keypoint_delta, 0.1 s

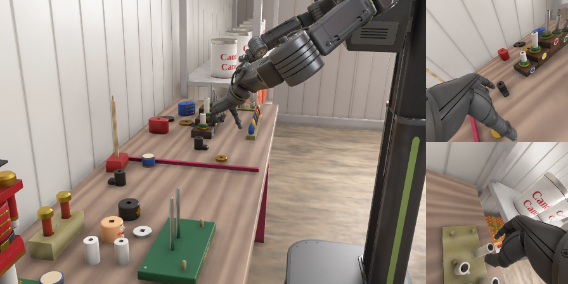R 132 404 1874, 0 100 -1, -49 0 87, 22, tips 12 16 105, 13 63 106, 6 37 62, -8 34 55, -18 33 50. L 43 403 1272, 11 96 25, 93 -2 -36, 61, tips 13 10 103, 12 -89 104, 5 -36 62, -8 -34 56, -18 -33 50. Base. Camera 507, 0 34 94, 100 -1 0

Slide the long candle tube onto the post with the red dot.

R503510506501500497498500505t500500500i500500500m500500500r500500500l500500500 L500500500504500498496500501t500500500i500500500m500500500r500500500l500499499 B500500500
